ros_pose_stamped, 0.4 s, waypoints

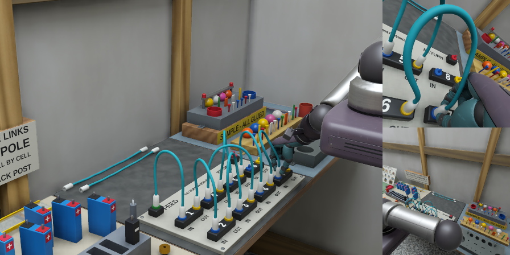R 342 -120 64, 6 -2 -100, 94 -35 6, 2, tips 16 35 124, 17 61 126, 6 45 62, -10 43 56, -22 41 51. Base. Camera -196 1218 714, 51 -79 -35, -83 -55 3
pose: {position: {x: 0.3418, y: -0.1204, z: 0.0643}, orientation: {x: 0.820, y: 0.571, z: 0.019, w: 0.025}}
gripper: {position: 0.0024}
thumb: {thumb_x: 0.0163, thumb_y: 0.0355, thumb_z: 0.1243}
index: {index_x: 0.0171, index_y: 0.0605, index_z: 0.1257}
middle: {middle_x: 0.0060, middle_y: 0.0453, middle_z: 0.0622}
ring: {ring_x: -0.0098, ring_y: 0.0434, ring_z: 0.0556}
little: {little_x: -0.0219, little_y: 0.0414, little_z: 0.0509}
base: {forward: 0.0000, left: 0.0000, turn_left: 0.000}

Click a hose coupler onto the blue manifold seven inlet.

pose: {position: {x: 0.3423, y: -0.1186, z: 0.0687}, orientation: {x: 0.820, y: 0.572, z: 0.018, w: 0.025}}
gripper: {position: 0.0000}
thumb: {thumb_x: 0.0163, thumb_y: 0.0452, thumb_z: 0.1215}
index: {index_x: 0.0174, index_y: 0.0499, index_z: 0.1228}
middle: {middle_x: 0.0060, middle_y: 0.0453, middle_z: 0.0621}
ring: {ring_x: -0.0099, ring_y: 0.0436, ring_z: 0.0551}
little: {little_x: -0.0216, little_y: 0.0415, little_z: 0.0510}
